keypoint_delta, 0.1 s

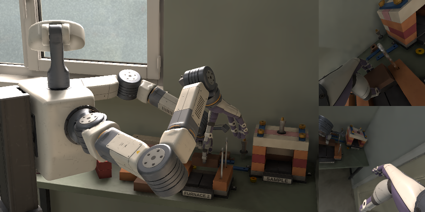R 194 523 1356, 0 100 0, 85 0 53, 96, tips 15 -12 123, 21 106 124, 4 106 125, -13 107 122, -28 104 102. L 197 795 1828, -1 100 1, -27 1 -96, 48, tips 16 -15 124, 24 -77 125, 7 -77 125, -10 -43 56, -22 -41 51. Base. Camera 896, 0 30 95, 100 0 0

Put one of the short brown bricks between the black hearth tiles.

R500500500t500500500 L500510500503499515495499487t504458487i498521495m499521494r500500500l500500500 B500500500
